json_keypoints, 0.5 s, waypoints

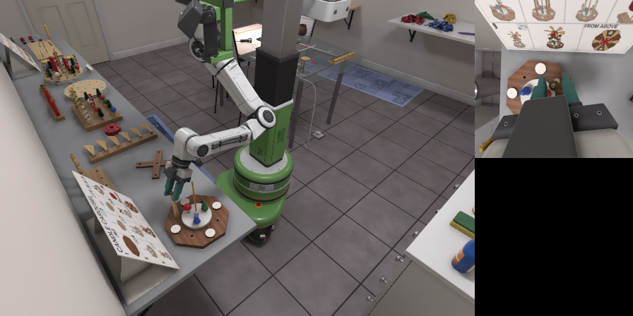R 689 271 910, 49 12 -87, 23 -97 0, 32. Base. Camera 952 977 1718, -48 -58 -66, -78 63 1
{"arm": {"points": [631.0, 257.0, 1014.3, 683.4, 296.1, 910.4, 695.4, 245.6, 910.4]}, "base": [0.0, 0.0, 0.000]}

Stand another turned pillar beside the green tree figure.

{"arm": {"points": [620.1, 227.4, 1054.5, 672.3, 266.5, 950.5, 684.2, 216.0, 950.4]}, "base": [-0.1, -0.2, 0.000]}
